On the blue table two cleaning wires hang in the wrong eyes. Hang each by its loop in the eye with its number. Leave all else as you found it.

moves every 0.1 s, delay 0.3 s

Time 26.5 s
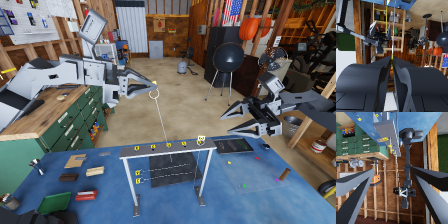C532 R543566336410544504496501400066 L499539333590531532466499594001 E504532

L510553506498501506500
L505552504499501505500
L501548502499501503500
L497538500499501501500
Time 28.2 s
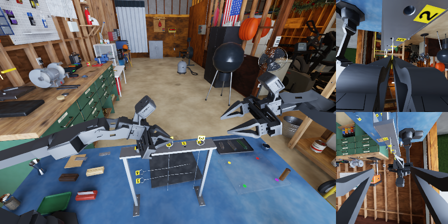C532 R543566336410544504496501400066 L506580336585546528469499595001 E504532

hold
hold
hold
L494487497
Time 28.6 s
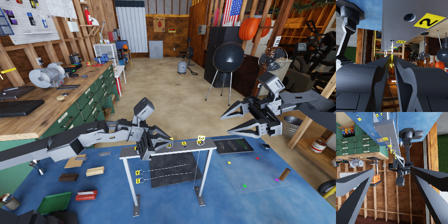C532 R543566336410544504496501400066 L506581336586544528469500595015 E504532

L488483495
L480477493500500497540
L468464490500500497540
L458453487501500497540
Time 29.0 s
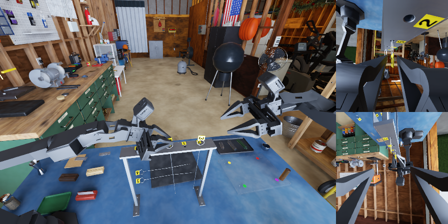C532 R543566336410544504496501400066 L505580336586543528469500595019 E504532

L456449488501499497533
L461451489
L472463493
hold
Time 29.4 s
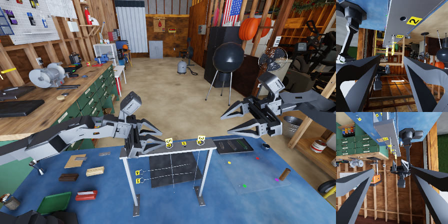C532 R543566336410544504496502400066 L495573332585544528469500595051 E504532

hold
hold
hold
hold
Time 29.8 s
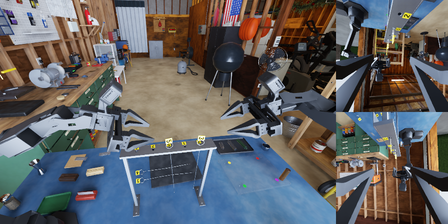C532 R543566336410544504496502400066 L490567331585544528469500595066 E504532

hold
hold
hold
hold
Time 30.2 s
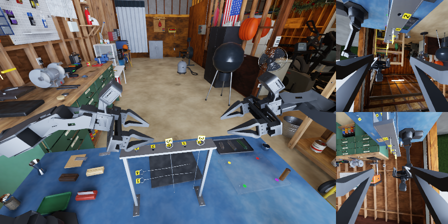C532 R543566336410544504496502400066 L490567331585544528469500595066 E504532

hold
hold
hold
hold
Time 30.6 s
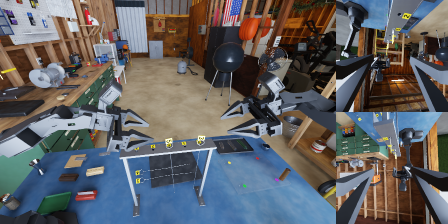C532 R543566336410544504496502400066 L490567331585544528469500595066 E504532

done
